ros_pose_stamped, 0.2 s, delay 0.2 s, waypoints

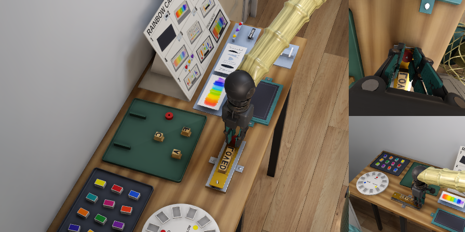R 569 -14 44, 0 0 -100, -100 -4 0, 20. Camera 130 1000 1472, 35 -53 -77, -86 -51 -3
pose: {position: {x: 0.5687, y: -0.0142, z: 0.0435}, orientation: {x: 0.719, y: -0.695, z: 0.001, w: 0.000}}
gripper: {position: 0.0197}

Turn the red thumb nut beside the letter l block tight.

pose: {position: {x: 0.5682, y: -0.0144, z: 0.0453}, orientation: {x: 0.934, y: -0.356, z: 0.003, w: 0.001}}
gripper: {position: 0.0279}
